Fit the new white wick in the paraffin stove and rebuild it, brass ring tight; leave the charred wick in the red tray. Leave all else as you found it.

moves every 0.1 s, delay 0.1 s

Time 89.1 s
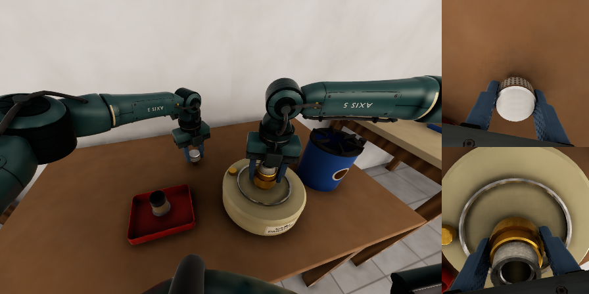C540 R530585317501600500597499475058e601523299 L477602357500600500585500553041e432531298 E491539

R499500500501551501500
R498500500501552501500
R498500500501551501500e500495499
R498500501502551501500
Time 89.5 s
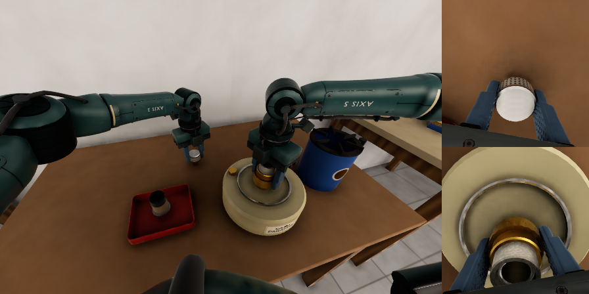C540 R530585317501600499551499414058e601522299 L477602357500600500585500553041e432531298 E491539

R498500501502551501500
R498500501502551501500e499495499
R498500501502551501500
R498500502502551501500
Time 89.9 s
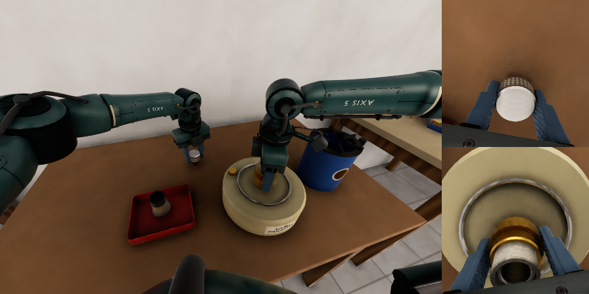C540 R530585317501600498475498403058e601520299 L477602357500600500585500553041e432531298 E491539

R498500502502551500500e498493499
R498500502502551500500
R498500502503552500500
R498500503502552499500
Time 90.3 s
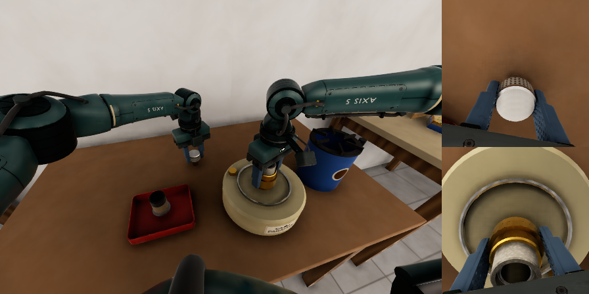C540 R530585317500600498414499449058e601518298 L477602357500600500585500553041e432531298 E491539

R499500503502551499500e496492500
R499500503502551499500
R499500503501551499500
R499500502501551500500e496492499
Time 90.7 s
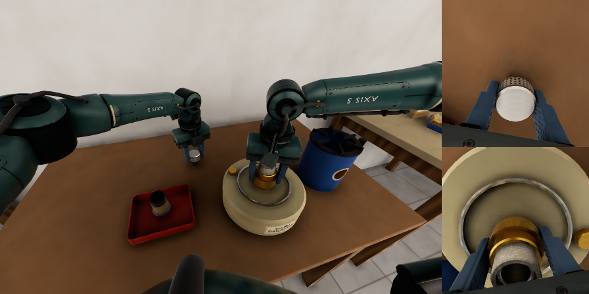C540 R530585317499600499406500534058e600515298 L477602357500600500585500553041e432531298 E491539

R499500502501551500500
R500500502501551500500
R500500502501551500500
R500500502501548500510e496492499
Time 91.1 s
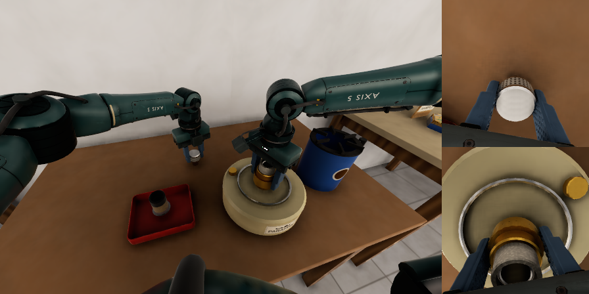C540 R529585317500600499449500586058e600513297 L477602357500600500585500553041e432531298 E491539

R500500502501530500500
R500500501501510500500
hold
R500500499500496500500
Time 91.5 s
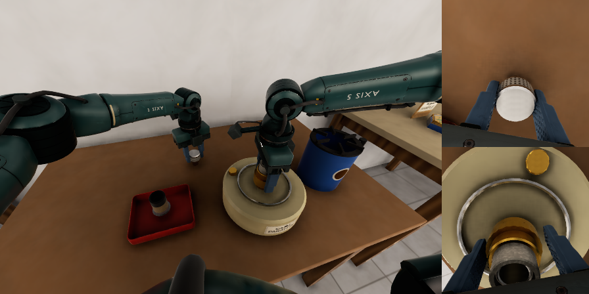C540 R529585317500600500493500600068e599511297 L477602357500600500585500553041e432531298 E491539

R500500500500478499500
R500500500500459499500
R500500500499450499500
R500500500499449500500e502505501
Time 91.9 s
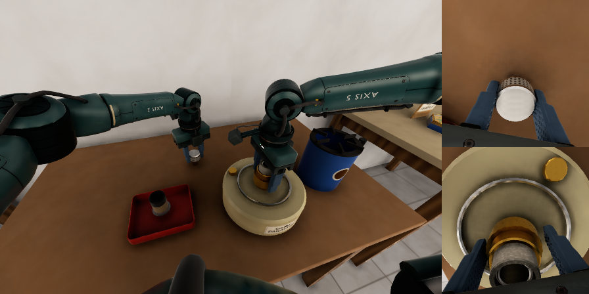C540 R529585317500600500461500592068e599512297 L477602357500600500585500553041e432531298 E491539

R500500500500449500500
R500500500500449500500
R500501500500448499500
R500500500500448499500e501504501
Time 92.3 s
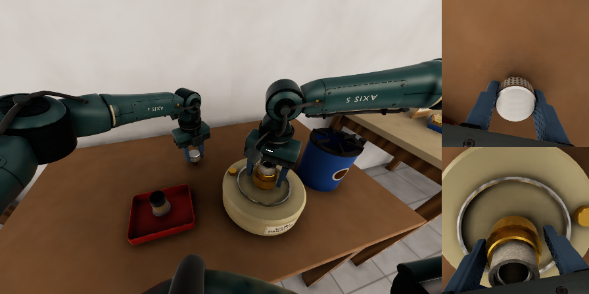C540 R529585317500600500407500538068e600515298 L477602357500600500585500553041e432531298 E491539

R500500500500449500500
R500499500500449500500
R500500500499449499500e501503501
R500500500499449499500
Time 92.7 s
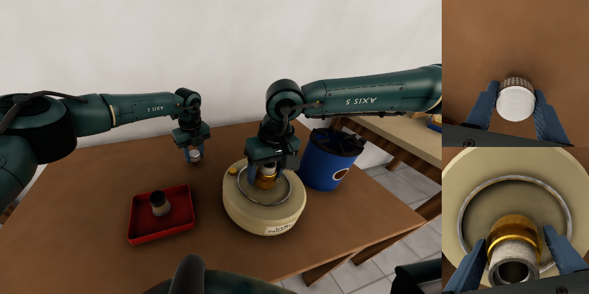C540 R529585317500600500412500453068e600518298 L477602357500600500585500553041e432531298 E491539

R500500500500448500500
R500500500500449500500
R500500500500449500500e500501500
R500500500500448499500
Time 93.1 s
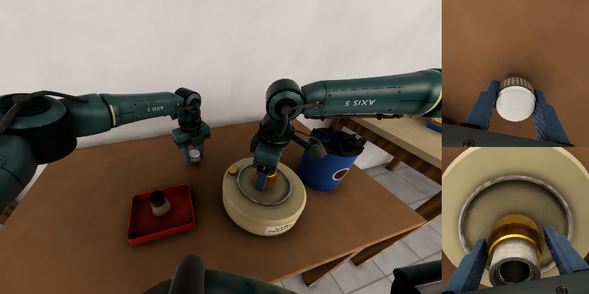C540 R529585317500600500462500408068e601520299 L477602357500600500585500553041e432531298 E491539

R500500500500448499500
R500501500499449499500
R500500500499449500500
R500500500500448500500e501503500
